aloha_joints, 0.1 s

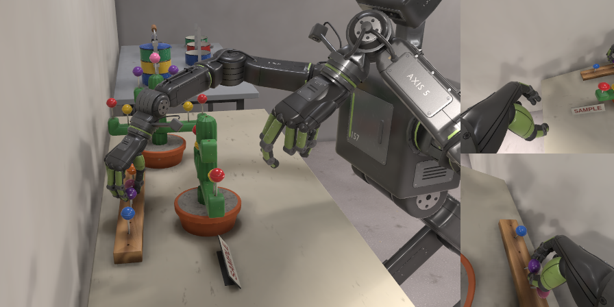R joints 98 34 -105 71 95 -45 7, 643 -160 84, 0 1 -100, 86 50 0, 25, tips 15 24 124, 24 64 126, 6 63 126, -10 40 66, -22 39 60. L joints 104 60 -58 116 86 -103 66, 422 244 319, 3 -18 -98, -99 -16 0, 49, tips 15 -15 124, 24 -79 125, 7 -79 126, -10 -40 66, -21 -39 60. Torso joints 285. Base. Camera 754 917 640, -30 -87 -40, -95 32 0
[1.819, 1.054, -1.013, 2.031, 1.498, -1.793, 1.154, 0.51, 0.015, -0.015, 0.124, 0.024, -0.079, 0.125, 0.007, -0.079, 0.126, -0.010, -0.040, 0.066, -0.021, -0.039, 0.060, 1.709, 0.597, -1.830, 1.247, 1.667, -0.790, 0.131, 0.26, 0.015, 0.024, 0.124, 0.024, 0.064, 0.126, 0.006, 0.063, 0.126, -0.010, 0.040, 0.066, -0.022, 0.039, 0.060, 0.285, 0.000, 0.000, 0.000]

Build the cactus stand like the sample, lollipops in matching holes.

[1.819, 1.055, -1.013, 2.031, 1.498, -1.793, 1.154, 0.51, 0.015, -0.015, 0.124, 0.024, -0.079, 0.125, 0.007, -0.079, 0.126, -0.010, -0.041, 0.066, -0.021, -0.039, 0.059, 1.710, 0.596, -1.830, 1.247, 1.667, -0.790, 0.131, 0.08, 0.016, 0.036, 0.122, 0.023, 0.058, 0.124, 0.006, 0.061, 0.124, -0.010, 0.040, 0.064, -0.021, 0.039, 0.058, 0.285, 0.000, 0.000, 0.000]
